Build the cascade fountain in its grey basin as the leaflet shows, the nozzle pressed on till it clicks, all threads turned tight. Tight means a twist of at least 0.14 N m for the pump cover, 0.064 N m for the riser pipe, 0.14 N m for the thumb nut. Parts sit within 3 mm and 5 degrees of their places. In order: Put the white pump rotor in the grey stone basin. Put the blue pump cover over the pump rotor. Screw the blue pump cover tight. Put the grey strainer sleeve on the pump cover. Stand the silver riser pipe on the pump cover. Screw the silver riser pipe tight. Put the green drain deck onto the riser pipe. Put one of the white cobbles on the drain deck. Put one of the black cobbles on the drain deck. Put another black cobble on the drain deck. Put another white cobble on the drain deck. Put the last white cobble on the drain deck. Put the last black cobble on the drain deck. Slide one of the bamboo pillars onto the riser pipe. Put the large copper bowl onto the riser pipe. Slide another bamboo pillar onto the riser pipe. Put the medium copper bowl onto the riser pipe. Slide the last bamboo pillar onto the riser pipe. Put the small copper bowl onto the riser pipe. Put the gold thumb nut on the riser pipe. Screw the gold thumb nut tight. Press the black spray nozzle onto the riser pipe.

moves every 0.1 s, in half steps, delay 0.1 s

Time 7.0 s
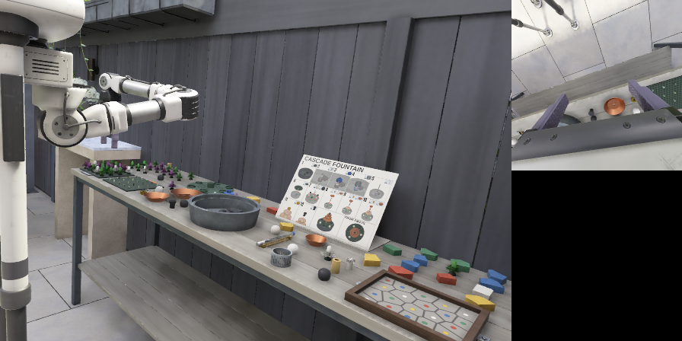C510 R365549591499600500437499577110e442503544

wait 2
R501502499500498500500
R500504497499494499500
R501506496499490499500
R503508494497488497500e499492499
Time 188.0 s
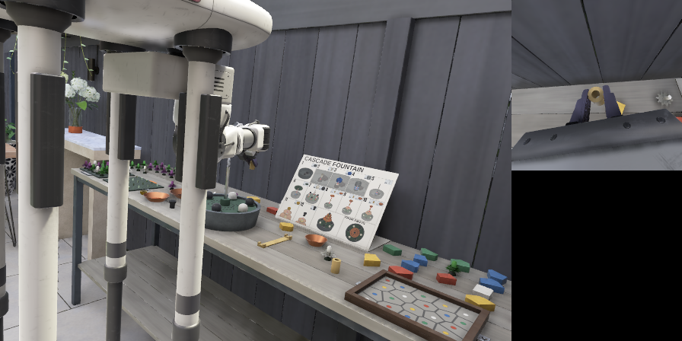C510 R505567675542568560582500443023e502524552

R482474430500472500500
R476470415500466500500
R471468408500462500500
R470468406499460501500
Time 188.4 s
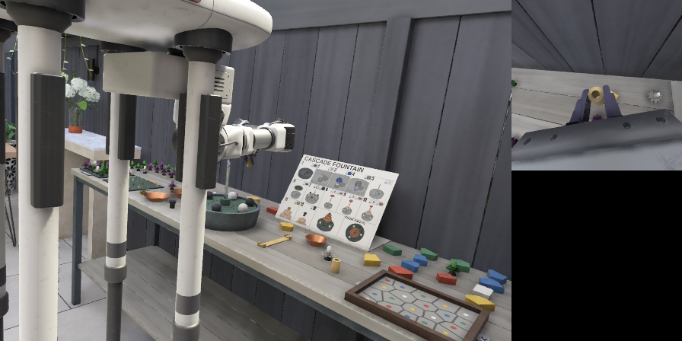C510 R501562660529568568592500461023e522520541

R471468408499460501500
R471468408499460501500
R471468408500458500500
R471468408500458500500
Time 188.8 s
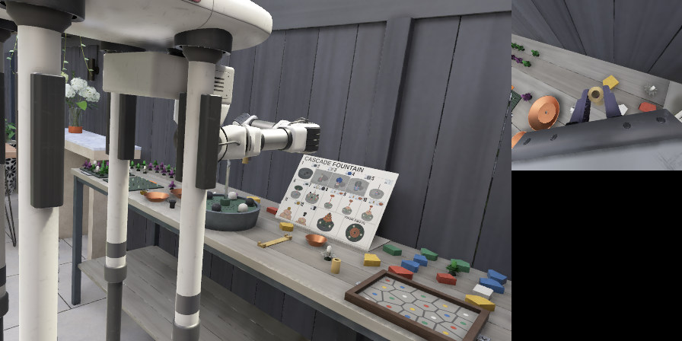C510 R495555642508568573599500489023e538517525

R471468408500460500500
R470466406500460500500
R469466408500460500500
R471468408499460501500
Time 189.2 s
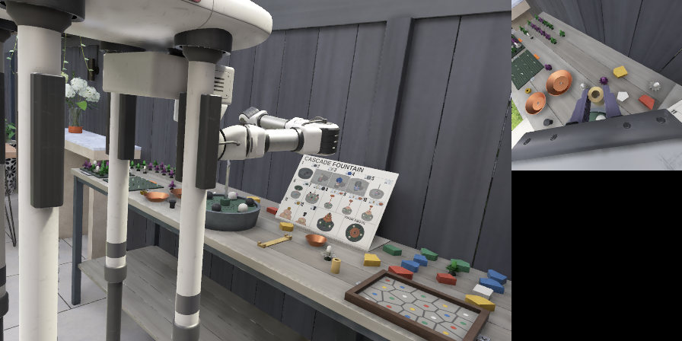C510 R489548622488568572599500517023e548515508

R471468408499460501500
R471468408500460500500
R470470409500460500500
R473478415500462500500
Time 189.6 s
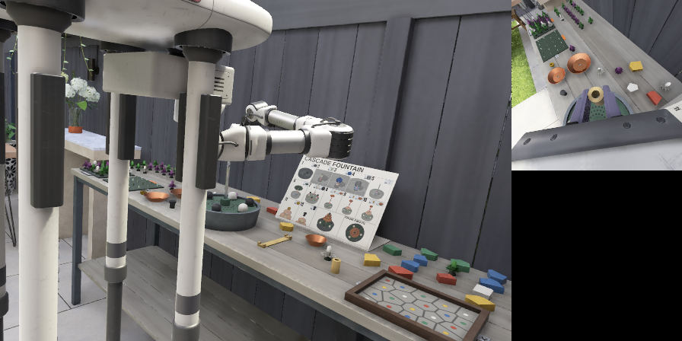C510 R483542603468568566590500544023e554515493

R480494433500470500500
R485510456500480500500
R492512477499488501500
hold
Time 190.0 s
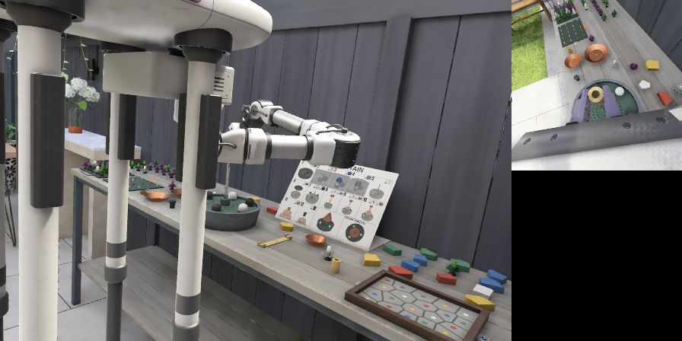C510 R479541592457568559581500559023e556519484

hold
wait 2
R497508497
R496516496
R496520496
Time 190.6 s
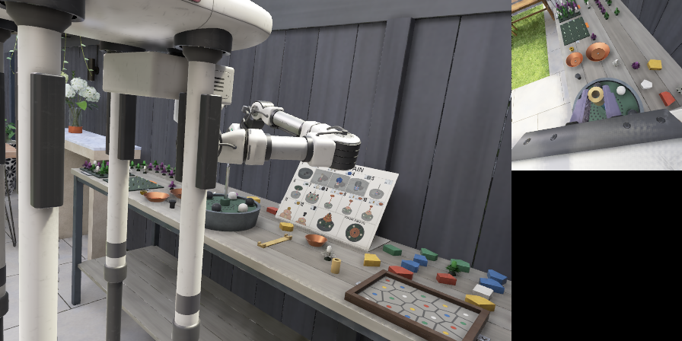C510 R479542591455568558579500561023e556521484

R499516499501500499500
R500510500
hold
hold
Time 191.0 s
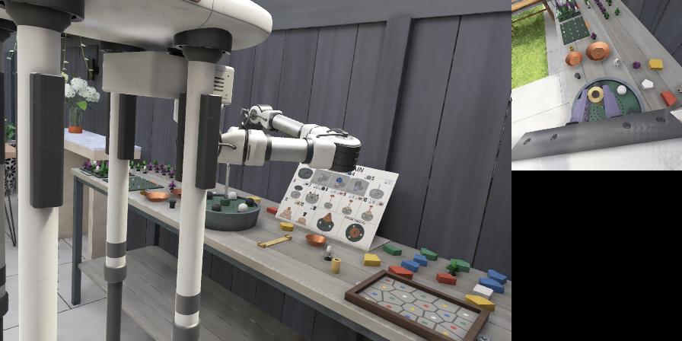C510 R478544590456567559579499561023e557522483

R499502501
R497498503
R499502504
R500508503
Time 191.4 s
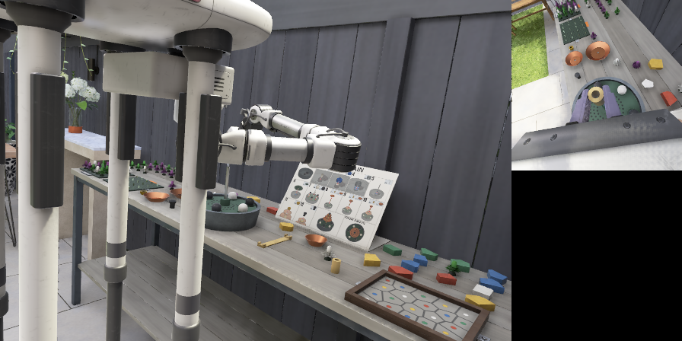C510 R478544590456568559579499561023e556522484

R500508500
hold
hold
hold
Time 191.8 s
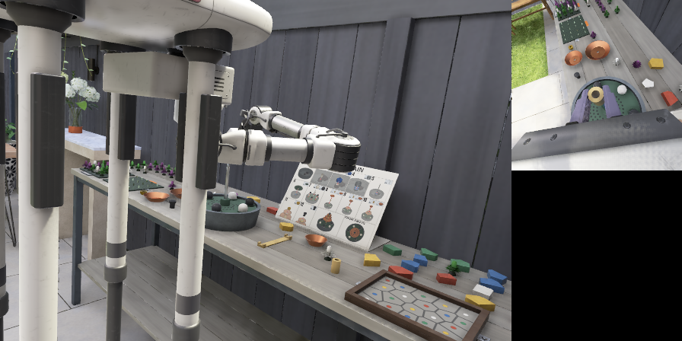C510 R478545590456568559579499561023e556522484

R500520500
R500542500
R500558500
R500564500
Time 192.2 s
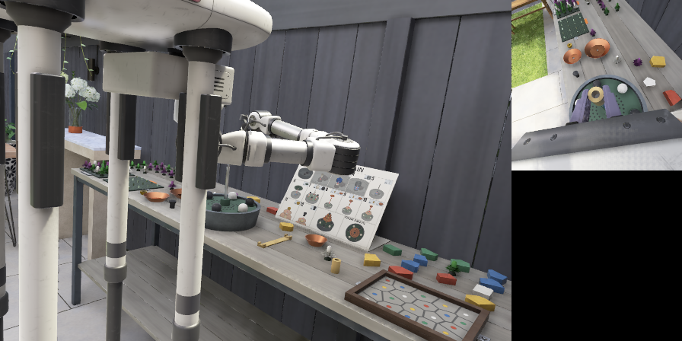C510 R478551591456568558579499561023e556524483

R500566497
R500568497
R499568499
R499568499
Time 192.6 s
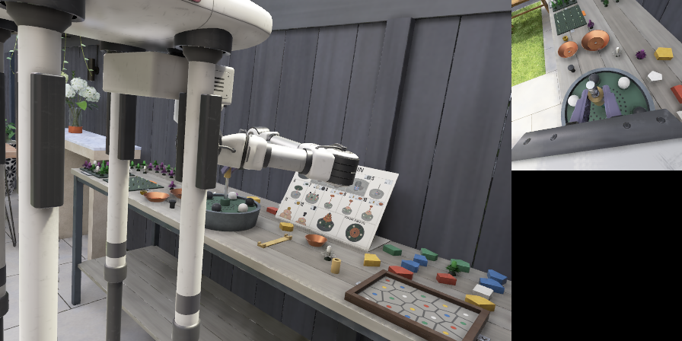C510 R478563591456568559580499561023e556531482

R499568499
R500566497
R500556497
R500544497
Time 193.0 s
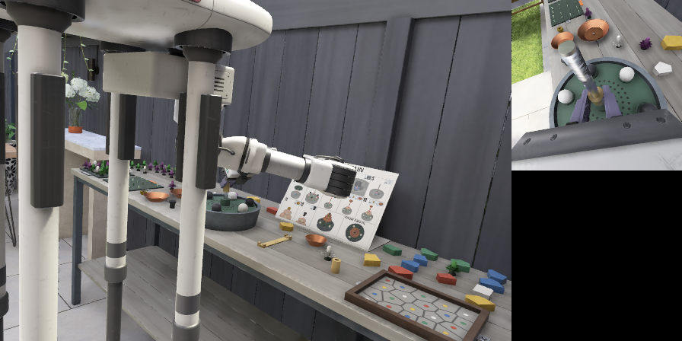C510 R478578591456568559580499561023e555539481

R499532499
R499522499
hold
R500504497
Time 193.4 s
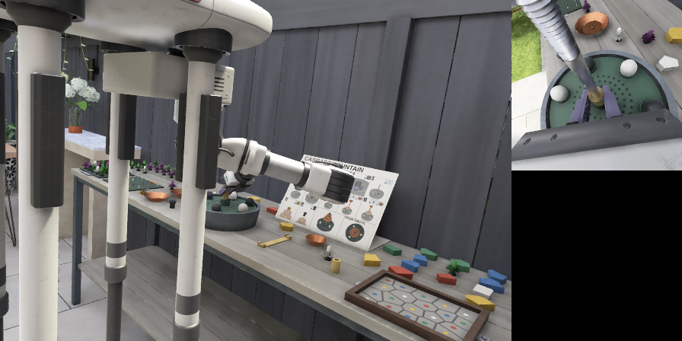C510 R478584591456568559579499561023e555543480

hold
hold
R499502499499500499519
hold
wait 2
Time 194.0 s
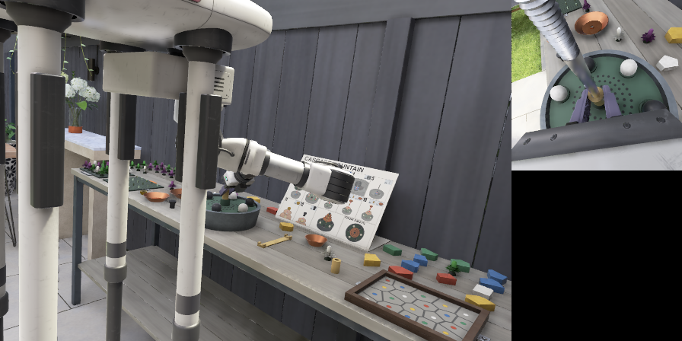C510 R478584591456568559580499561024e555543481

hold
hold
hold
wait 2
R511482486
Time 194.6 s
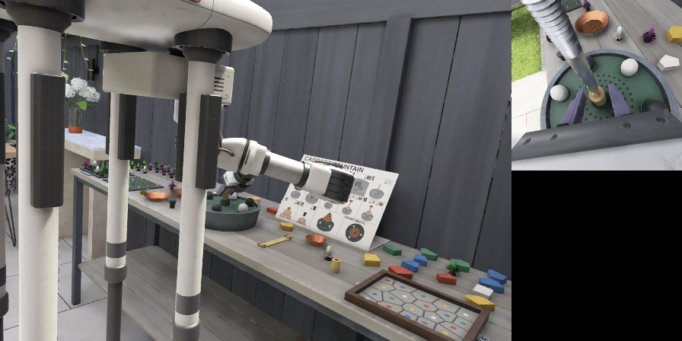C510 R478584590456568558579499561042e555543481

R523462469500502500500
R529434458499508501500
R526414458499516501494
R520400463499526499500
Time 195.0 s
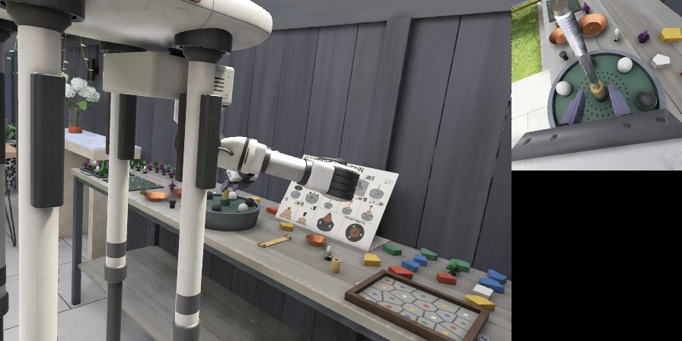C510 R482577585457568559581500559042e556539474

R513394470497532497500
R507390485494536497500e503412511
R500392503492536497500e500396537
R488404531484532496500e489390580
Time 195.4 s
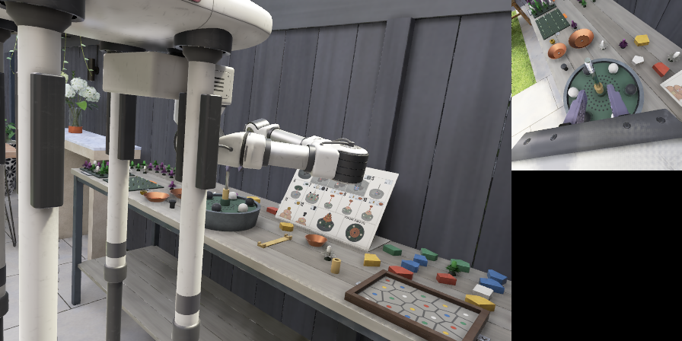C510 R486555579472570566592499539036e558524470

R475422558479526495500e475396614
R462450582479520495500e459410632
R454480593482514496500e447434635
R448510593486510497500e445466627
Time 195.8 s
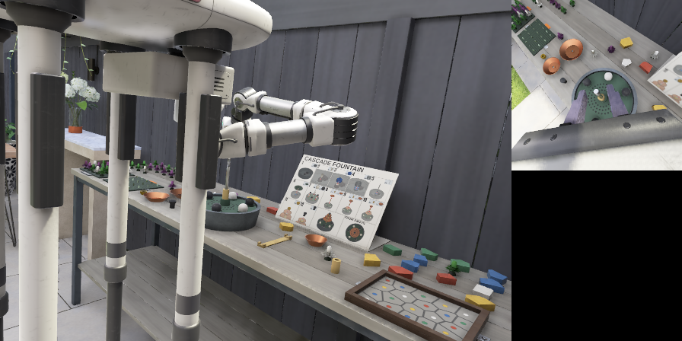C510 R482539587486578561598500522036e553503491

R445536590490508498500
R447556586
R447564583499502499500
R445570579
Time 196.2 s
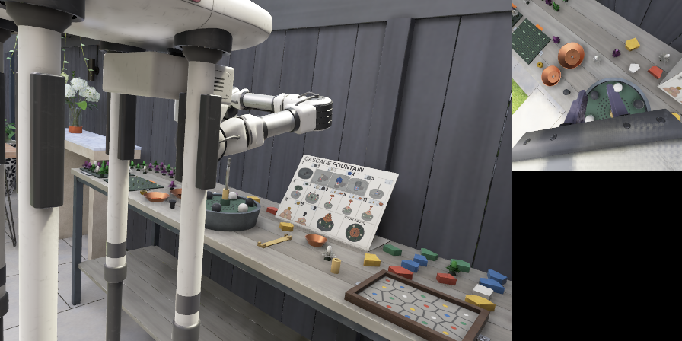C510 R470543608492584554599500515036e541499515

R445572576500500500500
R447574577
R447574577
R447572577500500500500
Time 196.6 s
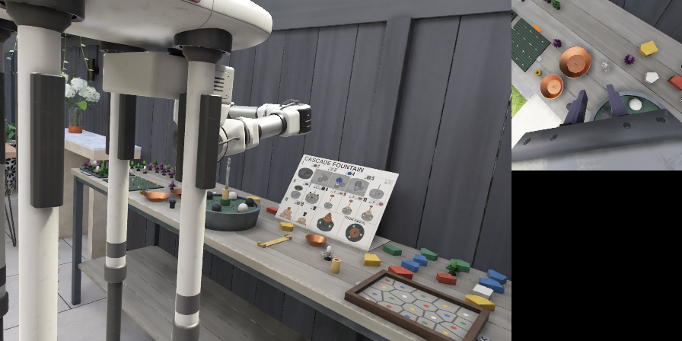C510 R458557625493584553599500514036e530506532

R447572577
R447574577
R447574577
R447574577501502501500
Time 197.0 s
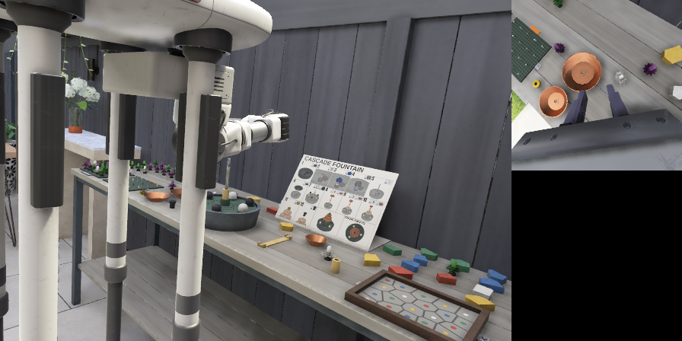C510 R446572641493585553599500514036e515515546

R447574574
R450576572
R457576565501500499500
R471568545
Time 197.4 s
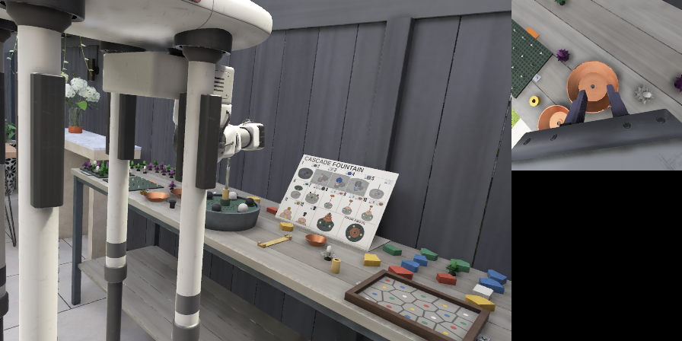C510 R435586656493585553599501513036e496525555

R486556525
R497534511
hold
hold
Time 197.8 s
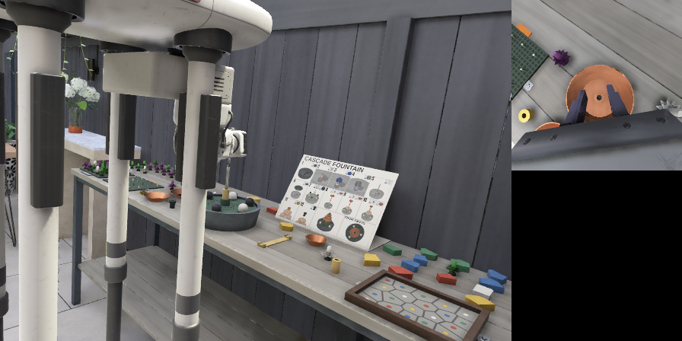C510 R430597663493585553599500513036e484532557

hold
hold
R499516499
R497532497
R497542497
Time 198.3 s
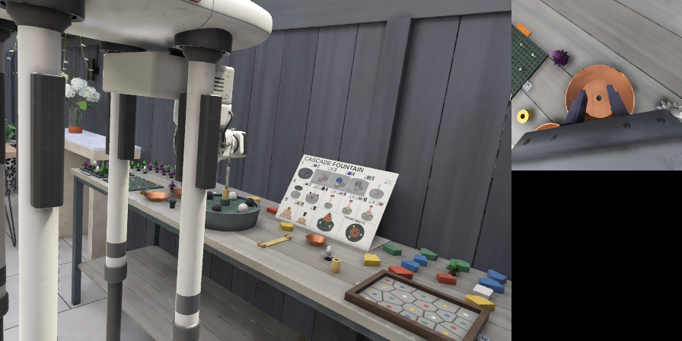C510 R431597663493584553599500513036e484532557

R500542500
R500538500
R497534500
R500524500
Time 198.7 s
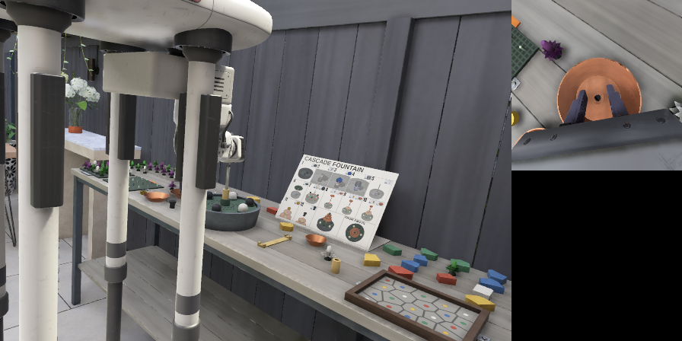C510 R430606662493584553599500513036e483537557

hold
R503506500499500499495
hold
R503506500499500501495
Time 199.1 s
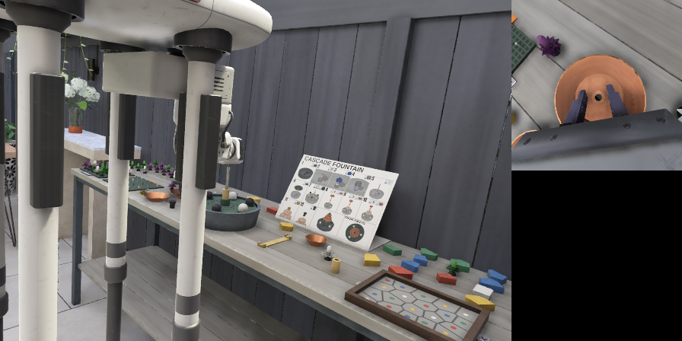C510 R430608662494584553599499513036e482538557

hold
hold
R500506500500500500495
hold
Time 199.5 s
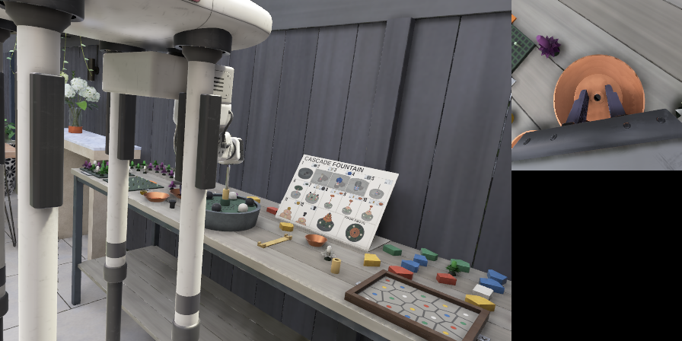C510 R430608662494584553599499513031e482538557

R500506500499500501495
hold
R503506500497500500495
hold
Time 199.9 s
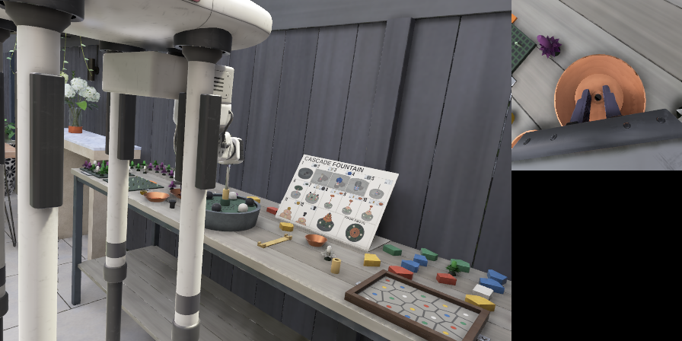C510 R430608662493584553599500513023e482538557

R503506500500502500495
hold
hold
R504484499
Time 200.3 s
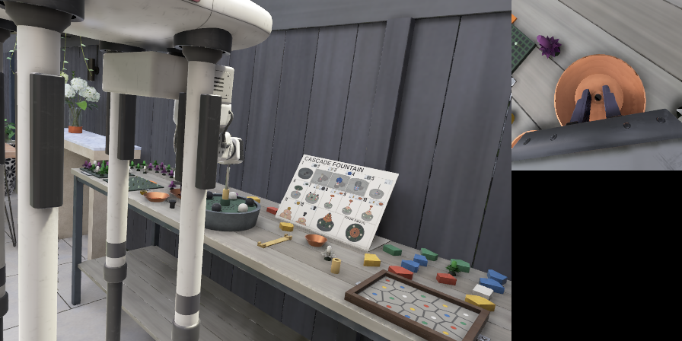C510 R430608662494584554599499513023e482538557

R506460494497498500500
R514426486500494500500
R519406473500492500504
R527402462500490500500
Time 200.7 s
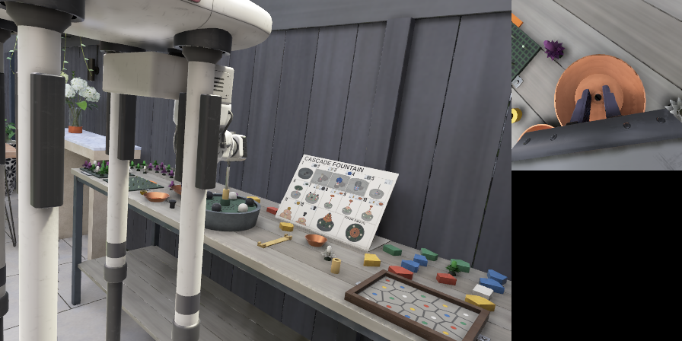C510 R431601661493585553599499514023e486534557

R529404455500486500500
R533406451500484500500
R533408448500484500500
R536410445499486501500
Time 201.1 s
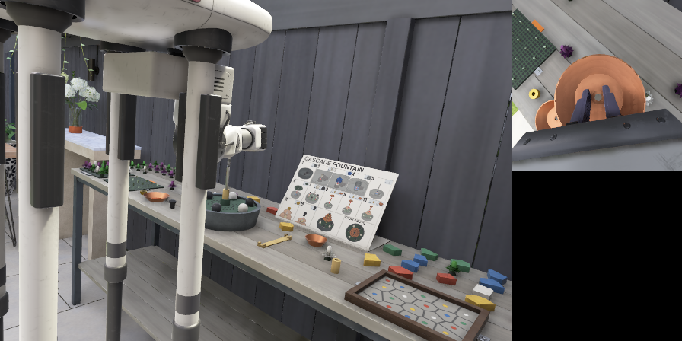C510 R437582652488585552597499523023e502523553

R536414442497484500500
R540418438499484499500
R542424434500484500500
R545430428500484500500
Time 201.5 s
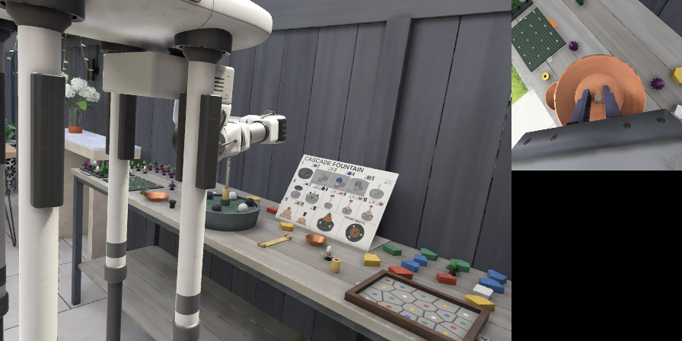C510 R445564641483585550594499534023e516514544

R548436426500482500500
R552444421500482500500
R555450419500484500500
R556458414500484500500
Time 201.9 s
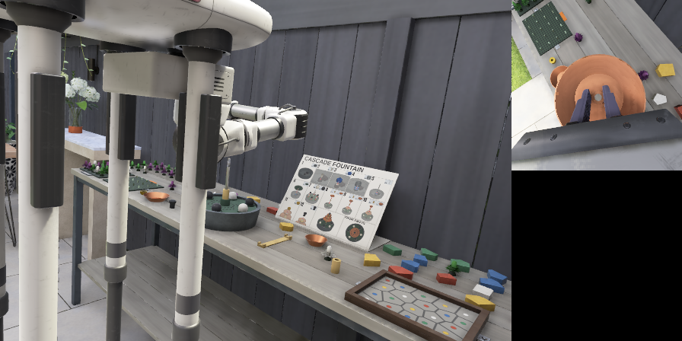C510 R455551625477585548590499545023e531508532

R558464413500484500500
R559472412499486499500
R559478412499486499500
R556484414499488501500
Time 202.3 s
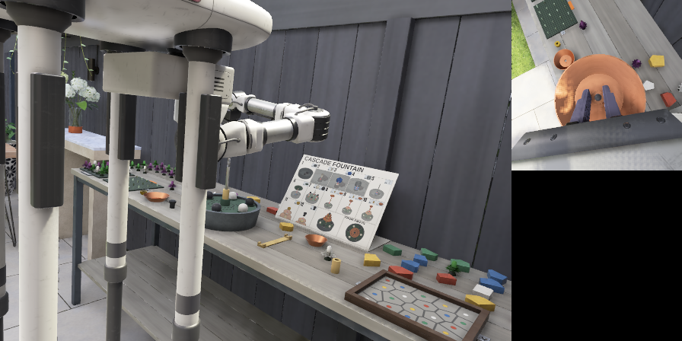C510 R467544608472585545584499554023e544507515

R552492421499488501500
R540504441500490500500
R523516464
R510514485
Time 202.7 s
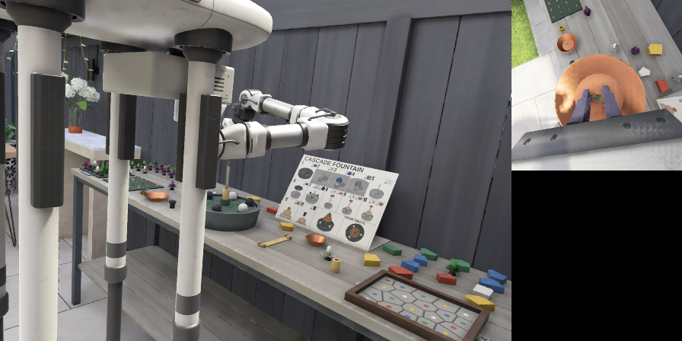C510 R477543592468585543580499560023e552510498

R503504494
R501498499
hold
hold
hold
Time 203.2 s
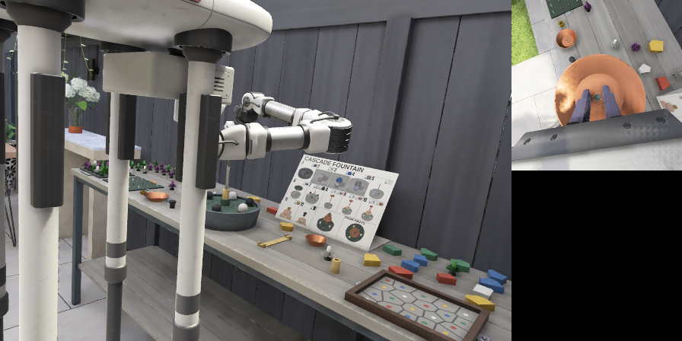C510 R478544590468585542579500561023e553511496

R500506500
R500514500
R500516500
R500514500
hold
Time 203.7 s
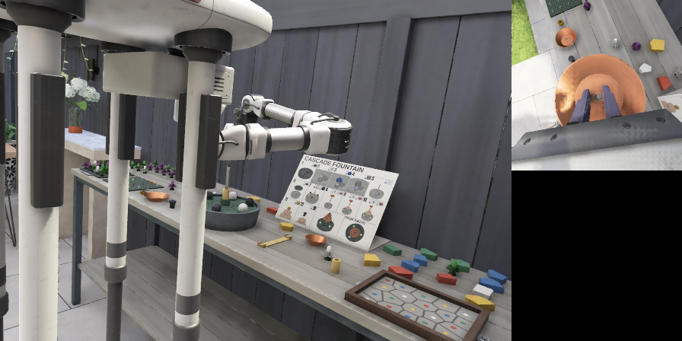C510 R478547590468585542579500561023e553513496

hold
hold
R500500497
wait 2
R500524497
